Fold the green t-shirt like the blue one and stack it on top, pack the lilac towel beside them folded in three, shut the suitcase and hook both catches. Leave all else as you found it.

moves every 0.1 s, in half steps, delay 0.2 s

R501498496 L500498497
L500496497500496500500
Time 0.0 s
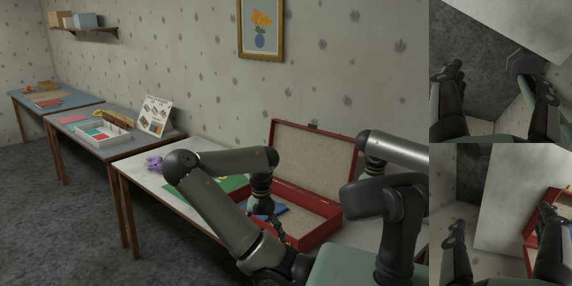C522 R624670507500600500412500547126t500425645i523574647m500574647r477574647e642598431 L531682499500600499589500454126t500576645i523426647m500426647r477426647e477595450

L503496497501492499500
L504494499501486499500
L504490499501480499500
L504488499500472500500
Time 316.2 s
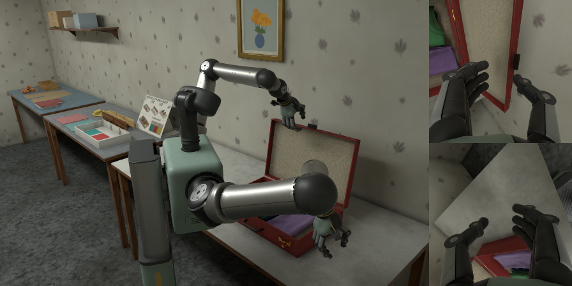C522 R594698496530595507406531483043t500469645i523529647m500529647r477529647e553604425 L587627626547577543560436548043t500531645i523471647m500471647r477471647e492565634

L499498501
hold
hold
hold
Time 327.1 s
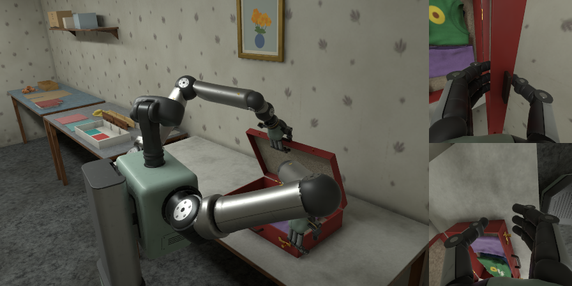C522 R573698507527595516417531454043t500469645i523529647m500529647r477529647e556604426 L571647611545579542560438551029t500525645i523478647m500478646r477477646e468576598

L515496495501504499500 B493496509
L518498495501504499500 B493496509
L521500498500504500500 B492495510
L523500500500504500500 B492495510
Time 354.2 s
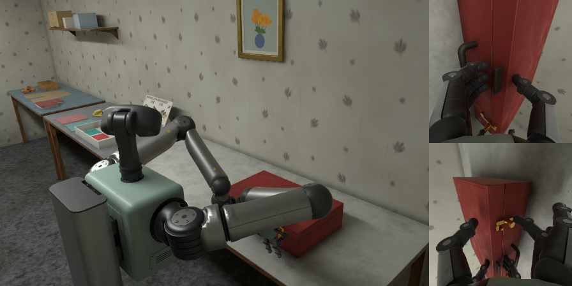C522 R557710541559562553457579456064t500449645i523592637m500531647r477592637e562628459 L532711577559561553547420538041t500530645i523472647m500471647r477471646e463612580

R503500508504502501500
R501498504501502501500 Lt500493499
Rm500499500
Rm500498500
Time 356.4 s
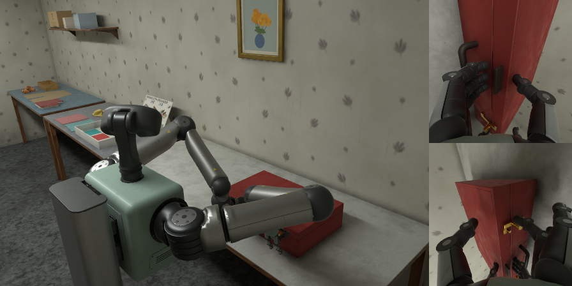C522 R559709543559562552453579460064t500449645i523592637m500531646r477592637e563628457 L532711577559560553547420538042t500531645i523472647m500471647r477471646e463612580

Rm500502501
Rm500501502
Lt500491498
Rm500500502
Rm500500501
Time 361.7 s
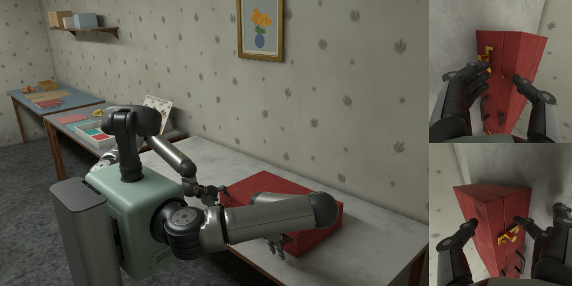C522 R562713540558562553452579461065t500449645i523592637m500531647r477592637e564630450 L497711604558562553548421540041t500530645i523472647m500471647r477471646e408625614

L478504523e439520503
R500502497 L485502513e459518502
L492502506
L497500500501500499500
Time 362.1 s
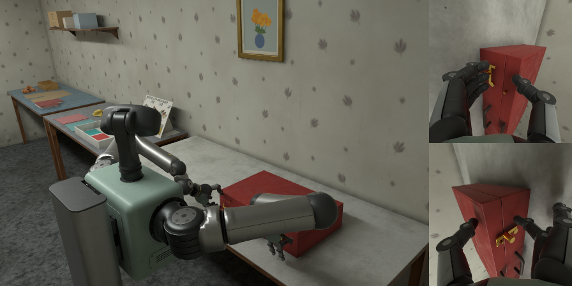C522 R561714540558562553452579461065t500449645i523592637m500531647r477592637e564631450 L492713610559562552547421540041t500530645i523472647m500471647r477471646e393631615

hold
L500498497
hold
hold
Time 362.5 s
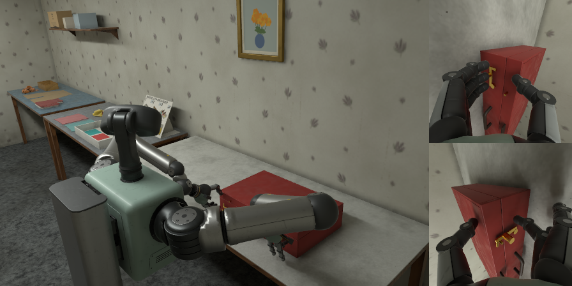C522 R562714540558562553453579461065t500449645i523592637m500531647r477592637e564631450 L492713610559561553547421539041t500530645i523472647m500471647r477471646e392631615

R499498499
L500498497
hold
R500498497
hold
R499498499
Lt500522500
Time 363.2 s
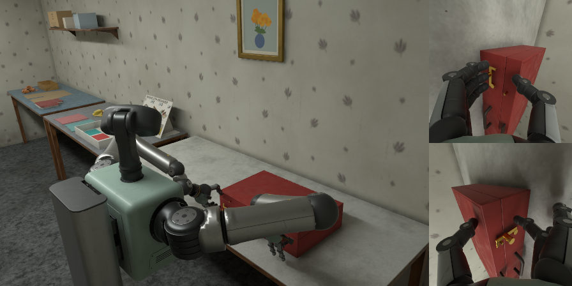C522 R562714540559562553452579461065t500449645i523592637m500531647r477592637e564631450 L492713610559561553547421539041t500530645i523472647m500471647r477471646e392631615

Lt500520501
Lt500518501
Lt500518499
Lt500518498
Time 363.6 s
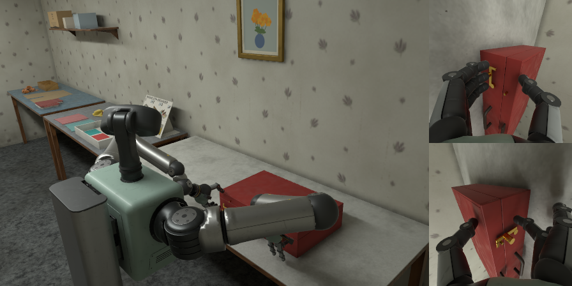C522 R562714540558562553452579461065t500449645i523592637m500531647r477592637e564631450 L492713610559561553547421539058t500547646i523472647m500471647r477471646e392631615

Lt500516498
Lt500513498
Lt500510499
Lt500509499
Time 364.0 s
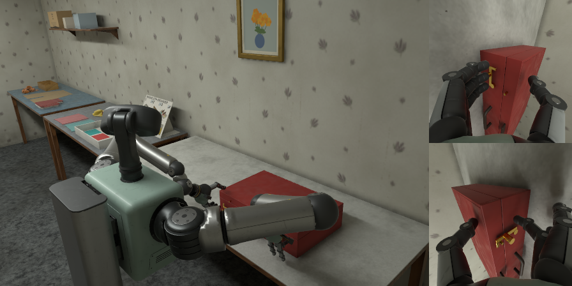C522 R562714540558562553452579461065t500449645i523592637m500531647r477592637e564631450 L492713610559561553547421539076t500565644i523472647m500471647r477471646e392631615

Lt500509499
Lt500509498
Lt500509497
Lt500509497
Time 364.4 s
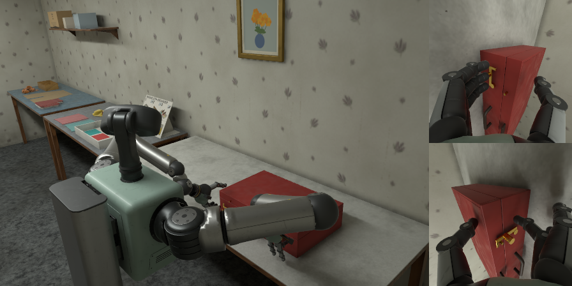C522 R562714540558562553452579461065t500449645i523592637m500531647r477592637e564631450 L492713610559561553547421539086t500575643i523472647m500471647r477471646e392631615

L499500499t500509496
R499500499 L499504499t500508496
R499502499 L499510499t500508496
R499502499 L500514497t500507496e500516500
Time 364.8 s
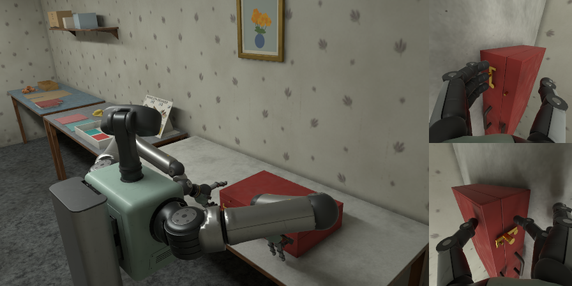C522 R562714540558562553452579461065t500449645i523592637m500531647r477592637e564631450 L492713610559561553547421539096t500585639i523472647m500471647r477471646e392631615

R499504499 L500516497t500506496e497522503
R499504499 L500518494t500506496e499524501
R497504497t500501499 L500522494501500499500e500522503
R499504499t500503499 L501522496e504516501
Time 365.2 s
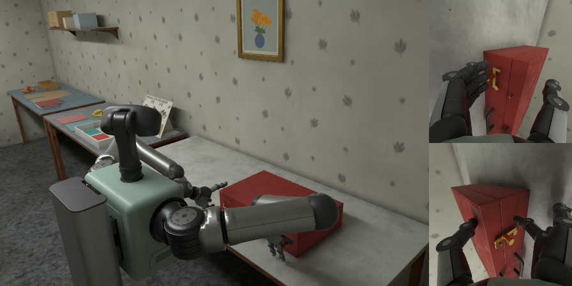C522 R562715540559561553453579461066t500448645i523592637m500531647r477592637e564632450 L492717609559561553547421539104t500593635i523472647m500471647r477471646e392635615

R499504499 L501518496e504514501
Rt500505500 L503516494e504516501
Rt500505502 L506516500501500499500e506516500
Rt500506503 L513514504e508518500
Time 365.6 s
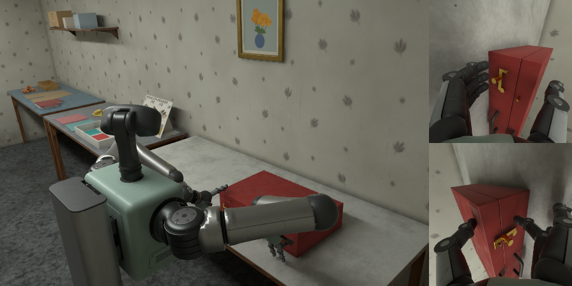C522 R562715540559561553453579461067t500447644i523592637m500531647r477592637e564632450 L492722609559561553546420539107t500596633i523472647m500471647r477471646e392639615

L516510507e511514500
Rt500507503 L516504510e511508500
Rt500507502 L514500511
Rt500507501 L514496511
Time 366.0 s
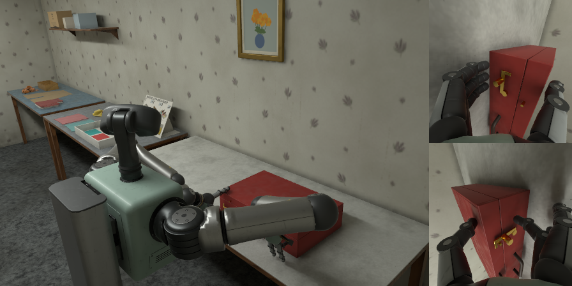C522 R562715540559561553453579461066t500448646i523592637m500531647r477592637e564632450 L495724611560560554546420538107t500596633i523472647m500471647r477471646e394642615

Rt500507499 L511496508
Rt500507497 L509498505
Rt500506496 L504498504
Rt500506495 L501494501
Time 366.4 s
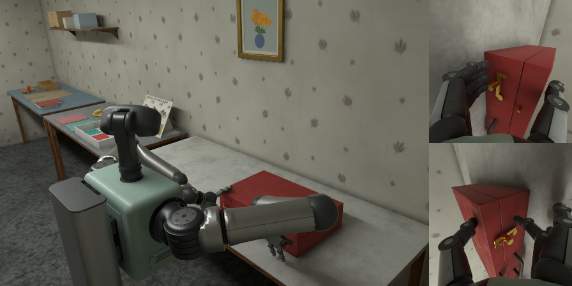C522 R562715540559561553453580461065t500448646i523592637m500531647r477592637e564632450 L498724613560560553546420538107t500596633i523472647m500471647r477471646e396642615

L499490501
Rt500505500 L497488503
Rt500505504 L494488503
Rt500510506 L494488503r500501500
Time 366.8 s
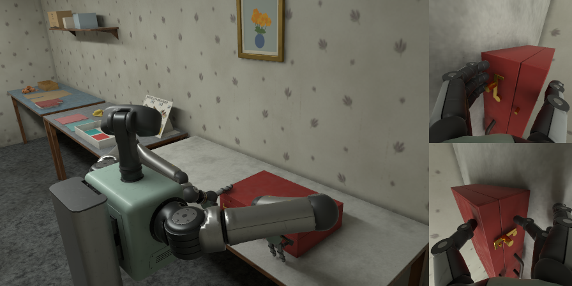C522 R562715540559561553453579461065t500449641i523592637m500531647r477592637e564632450 L498723614560560553546420538107t500596633i523472647m500471647r477471646e395641615

Rt500514506 L496488501
Rt500514506 L497488503
Rt500510504 L497488503
Rt500507502 L497488503
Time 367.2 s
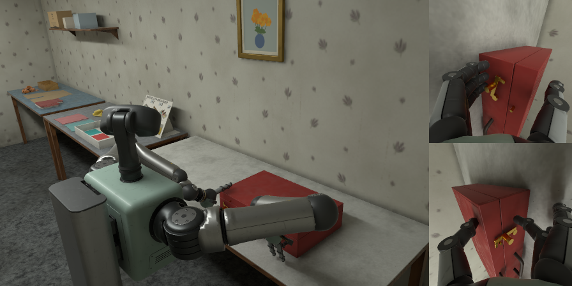C522 R562714540559560553453580462063t500451647i523592637m500531647r477592637e564632450 L497720614560560554546420538107t500596633i523472647m500471647r477470647e393640615

Rt500504498 L499488501
Rt500502494 L500486500
Rt500496492 L501486499
Rt500496491 L501486499
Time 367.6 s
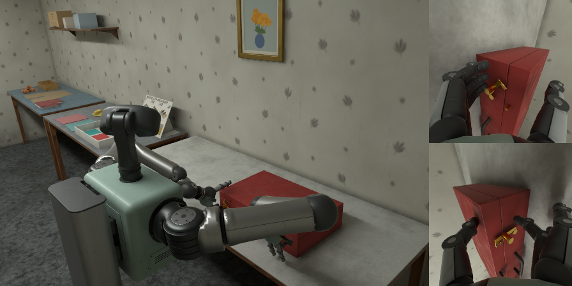C522 R561715540559560553454580462064t500449647i523592637m500531647r477592637e564632450 L497718615560560554546420538107t500596633i523472647m500471647r477470647e392640615

Rt500498493 L500486497
Rt500501497 L499486496
Rt500504504 L499486496
Rt500503506 L500486497
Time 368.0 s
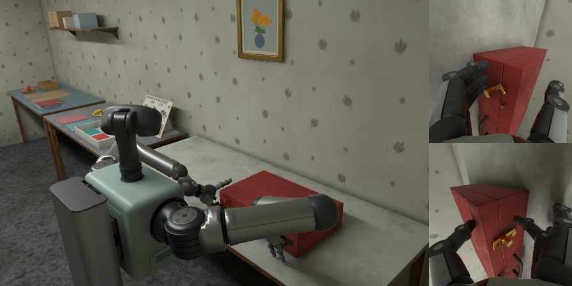C522 R562716540559561553453579461068t500446638i523592637m500531647r477592637e564632450 L497716615560560554546420538107t500596633i523472647m500471647r477470647e392639615

Rt500505507 L501486496
Rt500511507 L503486494
Rt500512507 L503486494
Rt500513506 L503488494
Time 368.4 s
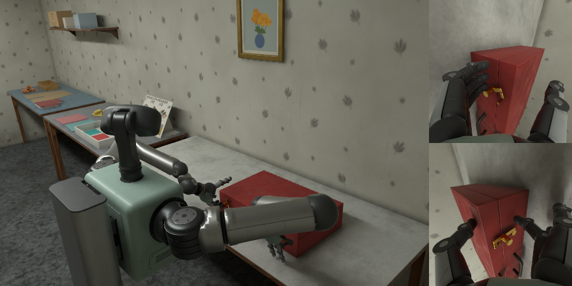C522 R561715540559561553453579461066t500448645i523592637m500531647r477592637e564632450 L498713614560560554546420538107t500596633i523472647m500471647r477470647e392638615

Rt500511503 L506488494
Rt500509499 L506490494
Rt500506495 L506494494
Rt500497492 L506496494
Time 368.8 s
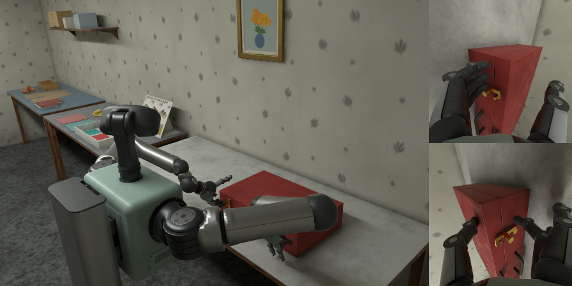C522 R561714540559560554454580462063t500451649i523592637m500531647r477592637e564632450 L498711613560560554546420538107t500596633i523472647m500471647r477469647e394637615

Rt500496491 L506496494
Rt500497491
Rt500498495
Rt500500502
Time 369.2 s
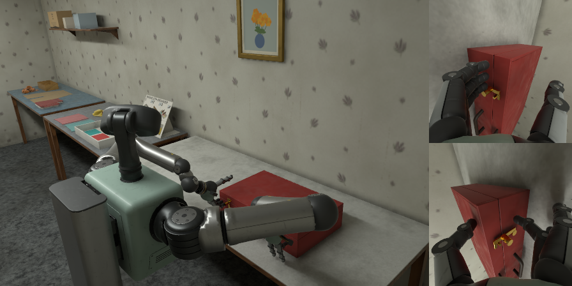C522 R562716540559561553453579461067t500446640i523592637m500531647r477592637e564632450 L499711613559560554547420538107t500596633i523472647m500471647r477469647e395637615

Rt500503506
Rt500503506
Rt500504505
R501500496t500506506
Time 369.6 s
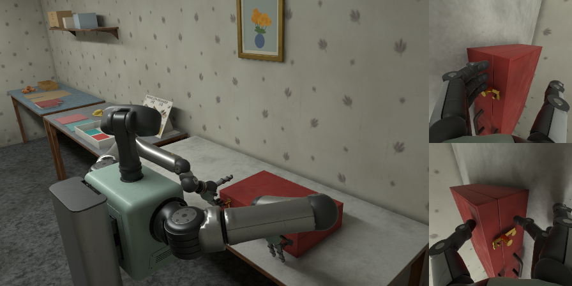C522 R562715540559561553453579461067t500447642i523592637m500531647r477592637e564632450 L499710613559560554547420538107t500596633i523472647m500471647r477468647e395637615

Rt500509506
Rt500510505
Rt500511503
Rt500511499
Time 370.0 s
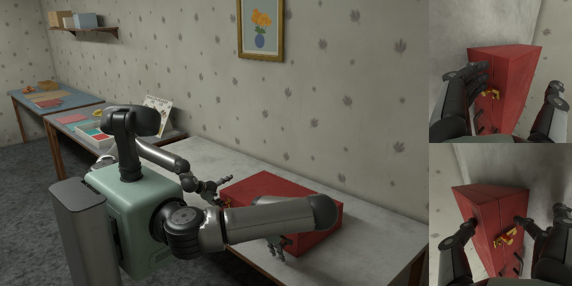C522 R561715540559561553453579461066t500448648i523592637m500531647r477592637e564632450 L499710613559560554546420538107t500596633i523472647m500471647r477468647e395637615

Rt500509496
Rt500503493 L504496493
R501510496t500500492
Rt500501492 L504494490e511490500
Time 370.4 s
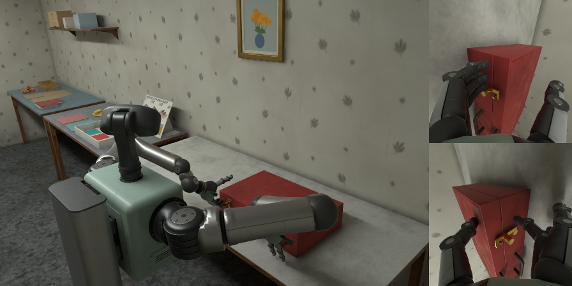C522 R562715540559561553453580461065t500449645i523592637m500531647r477592637e564632450 L499711613559560554546420538107t500596633i523472647m500471647r477468647e395637615

Rt500502496 L505494489e513494501
R499502496t500504502 L507494487e513498501
Rt500512506 L507494487
Rt500513506 L508492486
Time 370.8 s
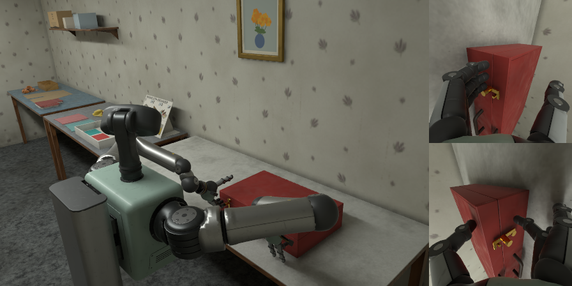C522 R562716540559561553453579461066t500447639i523592637m500531647r477592637e564632450 L499710613559560554547420538107t500596633i523472647m500471647r477467647e396636615

Rt500514506
R500506497t500514506 L510494487
Rt500514505 L510494487
Rt500510504
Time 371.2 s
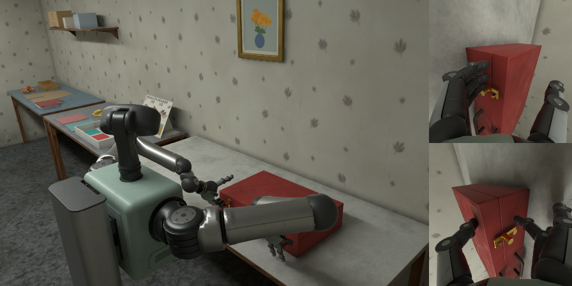C522 R562715540559560553453580462063t500451646i523592637m500531647r477592637e564632449 L499710612559560554547420537107t500596633i523472647m500471647r477466647e398636615

Rt500507502
Rt500503499
Rt500502496
Rt500500493
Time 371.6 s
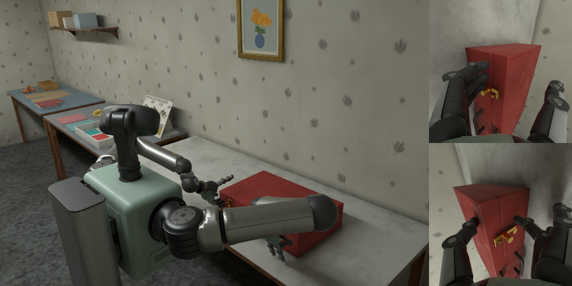C522 R561714539560560554454580462064t500450648i523592637m500531647r477592637e564632449 L499710612559560555547420537107t500596633i523472647m500471647r477465647e398636615

Rt500498492
Rt500501492
Rt500504496
Rt500508502
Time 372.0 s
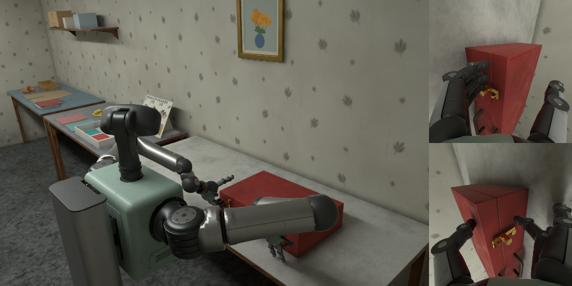C522 R562716540559561553453579461068t500445640i523592637m500531647r477592637e564632450 L500710612559560554547420537107t500596633i523472647m500471647r477465647e398636615

Rt500513507
Rt500513507
Rt500514506
R501502499t500514506 L504496496
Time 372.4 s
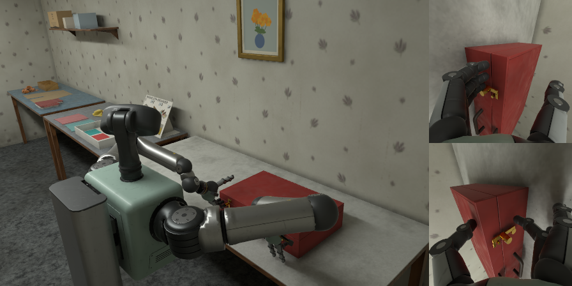C522 R562715540559561553453579461064t500449643i523592637m500531647r477592637e564632449 L500710612559560554547420537107t500596633i523472647m500471647r477464647e398636615

R503500497t500514505 L500496500
R503498497t500509504 L494498506
R503494500t500504501 L493498510
R503490500t500498498 L490500510
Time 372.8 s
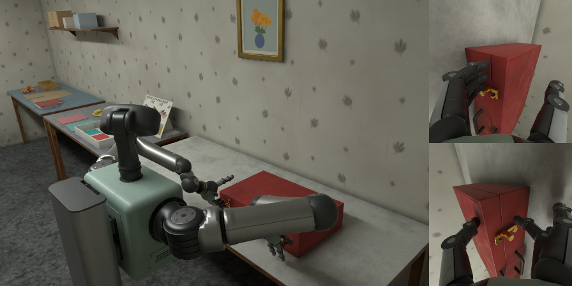C522 R561714539559560554453580462060t500454649i523592637m500531647r477592637e564631449 L499710612560560554546420537107t500596633i523472647m500471647r477466647e396636615

R501486501t500492493 L492502509
R500482503t500495492
R496480504t500494496
R492484506t500498500
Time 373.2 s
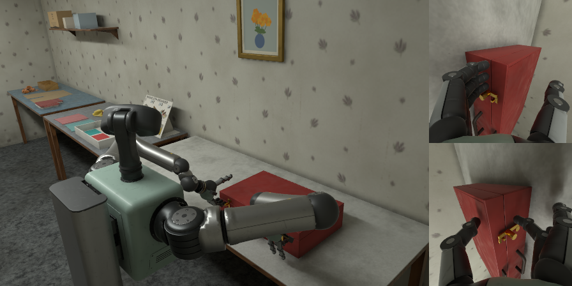C522 R562711540559561553453579461063t500450644i523592637m500531647r477592637e564630450 L498710614560560554546420538107t500596633i523472647m500471647r477471646e393636615

R492488509t500499502
R492494509 L499498499
R492498506
R494498503
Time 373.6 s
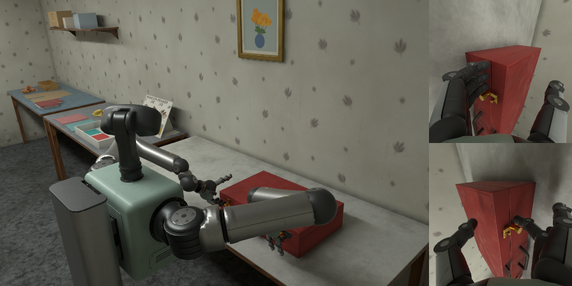C522 R560709542558562553452579461065t500448644i523592637m500531647r477592637e563629453 L498710614560560554546420538107t500596633i523472647m500471647r477471646e393636615

L501498496
R497498500 L503498494
R496498501 L503498494
R496498501 L504498493
